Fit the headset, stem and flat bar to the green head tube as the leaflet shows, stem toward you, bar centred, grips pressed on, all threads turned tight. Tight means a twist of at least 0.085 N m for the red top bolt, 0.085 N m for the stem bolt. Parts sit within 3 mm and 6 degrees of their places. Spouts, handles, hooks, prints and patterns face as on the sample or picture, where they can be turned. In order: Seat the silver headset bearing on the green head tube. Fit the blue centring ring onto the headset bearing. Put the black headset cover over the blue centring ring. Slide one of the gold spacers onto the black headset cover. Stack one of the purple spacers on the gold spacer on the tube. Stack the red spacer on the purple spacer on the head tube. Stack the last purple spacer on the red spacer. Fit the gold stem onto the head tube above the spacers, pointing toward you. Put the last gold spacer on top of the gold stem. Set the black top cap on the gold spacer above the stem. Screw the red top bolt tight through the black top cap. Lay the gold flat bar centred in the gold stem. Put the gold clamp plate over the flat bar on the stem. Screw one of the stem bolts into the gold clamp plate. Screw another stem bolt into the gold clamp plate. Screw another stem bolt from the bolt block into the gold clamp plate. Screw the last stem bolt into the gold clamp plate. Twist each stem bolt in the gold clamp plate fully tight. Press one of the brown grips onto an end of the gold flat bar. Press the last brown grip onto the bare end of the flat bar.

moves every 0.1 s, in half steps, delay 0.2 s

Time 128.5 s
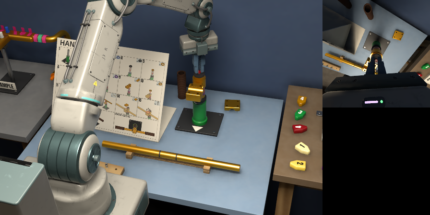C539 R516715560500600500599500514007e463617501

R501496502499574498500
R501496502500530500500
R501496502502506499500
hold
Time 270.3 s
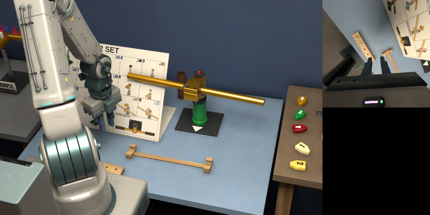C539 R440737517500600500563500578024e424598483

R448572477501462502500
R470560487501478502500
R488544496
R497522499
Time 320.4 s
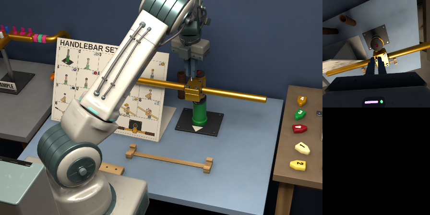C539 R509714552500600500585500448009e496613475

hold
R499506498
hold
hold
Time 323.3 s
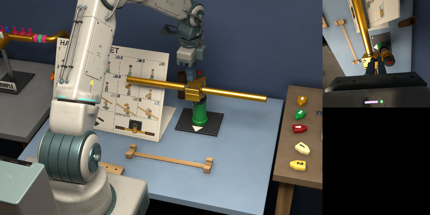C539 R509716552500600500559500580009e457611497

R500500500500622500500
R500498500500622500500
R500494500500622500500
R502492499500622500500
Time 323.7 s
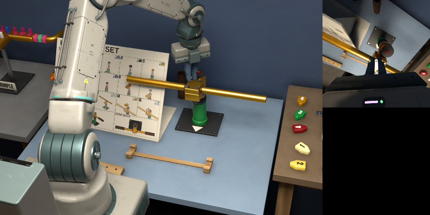C539 R509716552500600500599500517009e452613501

R502488499500614500500
R501490497501574497500
R499490498499530498500
hold
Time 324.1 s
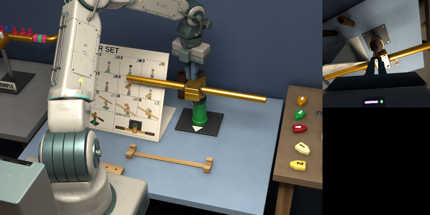C539 R509716552499600500573500431009e445618505

hold
R499490498500498500510
R499490498500498500508
hold
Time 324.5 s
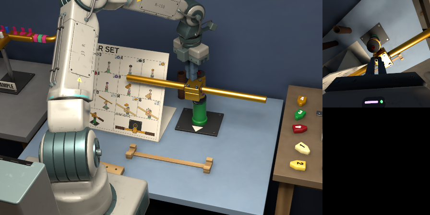C539 R509716552500600499568500427009e445618506

R500502500500466500500
R500502500500420500500
R501500497500390500500
R499498498500382500500
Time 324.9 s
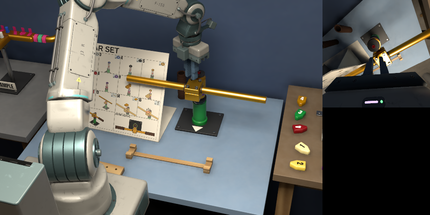C539 R509715552500600500574500433017e445617505

R500500500500382500500
R500498500500382500500
R500500500500382500500
R500500500500380500500
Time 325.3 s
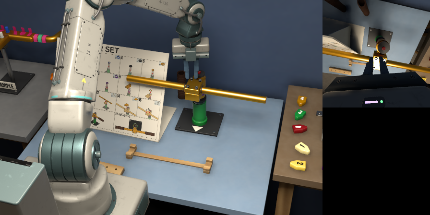C539 R509714552500600500600500508017e451613500

R500500500500380500500
R500500500500382500500
R500500500499382498500
R500500500499382498500
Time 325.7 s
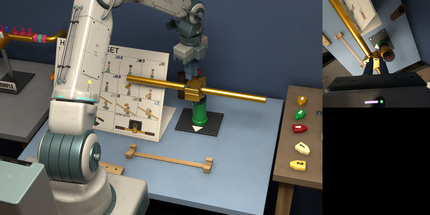C539 R509714552500600500560500580017e458610496

R499500498498380501500
R502502499498382501500
R500502500500382500500
R500500500500382500500
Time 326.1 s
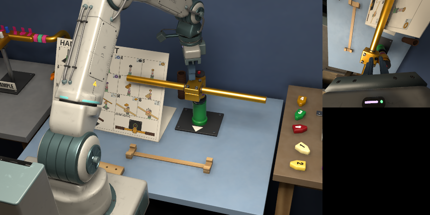C539 R509715552500600500469500595017e466608491

R500500500500380500500
R500500500498380501500
R500500500500382500500
R500500500500382500500
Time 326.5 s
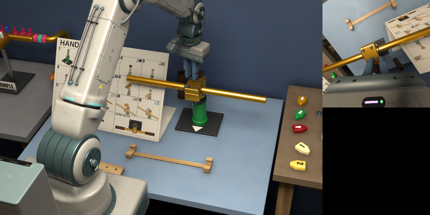C539 R509715552500600500413500549017e471607488

R500500500500382500500
R500502500499382498500
R500502500499382498500
R500502500498380501500
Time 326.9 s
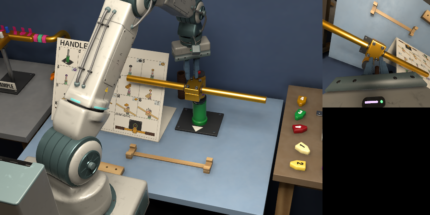C539 R509715552500600500406500467017e478608485

R500500500498380501500
R500502500500382500500
R499500498500382500500
R499500498500382500500
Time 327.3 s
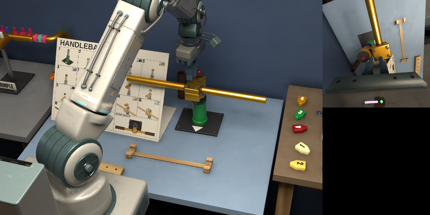C539 R509715552500600500473500404017e486610480

R502502499498382501500
R500504500498382501500
R500504500500380500500
R500504500500382500500
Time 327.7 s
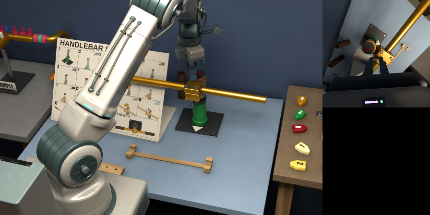C539 R509715552500600499554500416017e493612477

R502502499500416500500
R500502500500462500500
R498500501500490500500
hold
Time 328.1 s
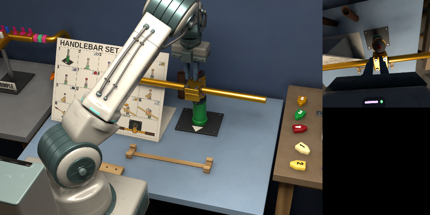C539 R509716552500600500595500470017e498615475

R500500500
R502500499500502500483
R500500500
hold
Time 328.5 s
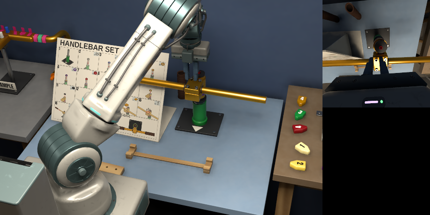C539 R509716552500600500596500472017e498615475

hold
hold
R500500500500534500500
R500500500500580500500
R500500500500610500500
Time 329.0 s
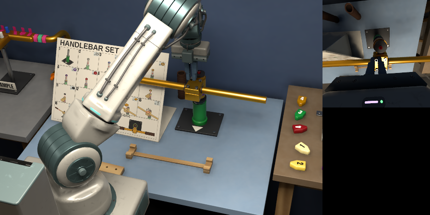C539 R509716552500600500596500471008e498615475

R500500500500618500500
R500498500502618499500
R502498499499618498500
R501498497499618498500
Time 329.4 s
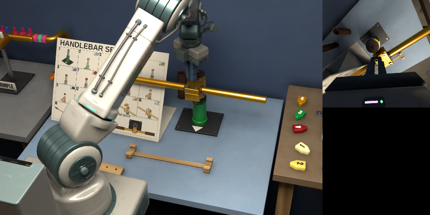C539 R509716552499600500547500412008e491612478

R499498498500620500500
R499498498500620500500
R500498500500618500500
R499498498500618500500
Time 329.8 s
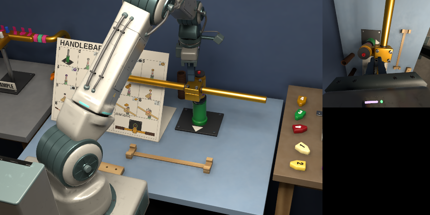C539 R509716552500600500465500406008e484609482

R499498498500618500500
R499498498500618500500
R499498498500618500500
R499498498500620500500
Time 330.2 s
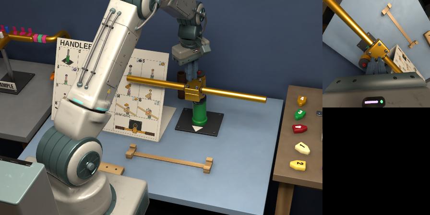C539 R509716552500600500411500455008e479608484

R499498498500620500500
R499498498500618500500
R499498498500618500500
R499498498500618500500
